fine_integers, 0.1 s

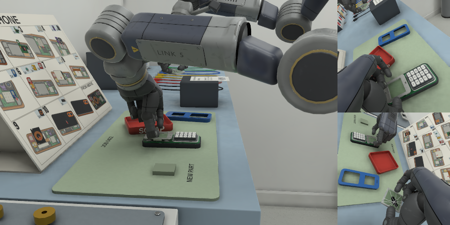R 499 -301 104, -8 4 -100, 46 89 0, 19, tips 17 23 107, 17 69 108, 6 45 63, -10 43 56, -22 42 51. L 484 -34 24, -17 -1 -98, -9 100 1, 27, tips 16 -18 107, 16 -76 108, 6 -43 74, -10 -42 64, -22 -40 58. Base. Camera 334 584 243, 20 -94 -26, -98 -20 -2
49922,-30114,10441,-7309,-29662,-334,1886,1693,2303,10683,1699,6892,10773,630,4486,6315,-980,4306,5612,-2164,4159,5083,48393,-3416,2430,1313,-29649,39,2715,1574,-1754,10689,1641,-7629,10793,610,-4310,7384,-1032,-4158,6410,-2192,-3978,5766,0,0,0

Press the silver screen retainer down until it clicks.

49930,-30115,10439,-7308,-29662,-338,341,1685,2815,10478,1819,6170,10467,631,4494,6316,-1002,4251,5578,-2126,4160,5078,48374,-3396,2430,1314,-29684,35,2605,1621,-2001,10691,1638,-7434,10795,611,-4340,7365,-1032,-4058,6506,-2093,-3983,5854,-8,6,-1
